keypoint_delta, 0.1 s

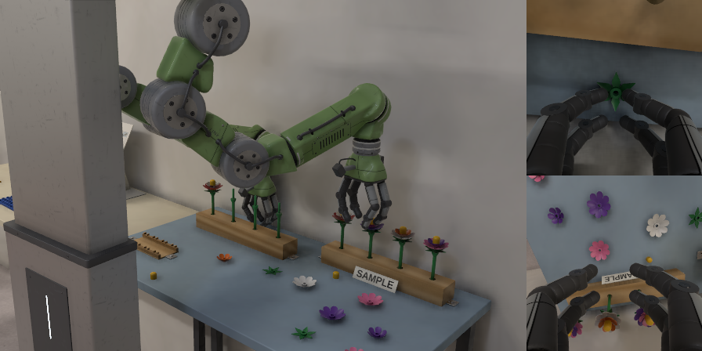R 226 477 1266, 0 100 0, -61 0 79, 36, tips 18 -26 147, 18 26 147, -18 26 147, -18 -26 147. L 3 653 1696, 6 99 8, -79 0 62, 16, tips 18 16 146, 18 -15 147, -18 -15 146, -18 15 146. Base. Camera 1453, 0 29 96, 100 -1 0

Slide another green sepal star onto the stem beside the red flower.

R500500500503500497498500504t500499500i500501500m500500500r500499500 L500500500513499490488499509t500497499i500505498m500504498r500496498
